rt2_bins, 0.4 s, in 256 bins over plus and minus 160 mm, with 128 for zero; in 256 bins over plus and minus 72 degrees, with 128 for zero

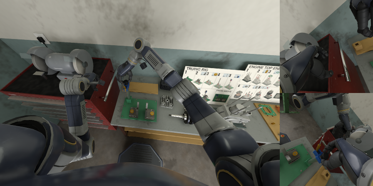R 502 145 270, 0 0 -100, -42 91 0, 25, tips 15 27 124, 24 66 126, 6 67 125, -10 40 66, -21 39 59. L 464 333 257, 21 8 -97, -94 -25 -23, 56, tips 15 -12 125, 24 -82 125, 7 -83 125, -10 -40 66, -22 -39 59. Base. Camera 106 10 730, 56 6 -82, 11 -99 0

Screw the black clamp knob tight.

0 128 127 128 128 127 76 237 129 142 123 127 122 126 128 123 126 128 128 126 128 128 125 128 128 128 128 128 128 106 128 128 128 128 128 128 128 128 128 128 128 128 128 128 128 128 128 128
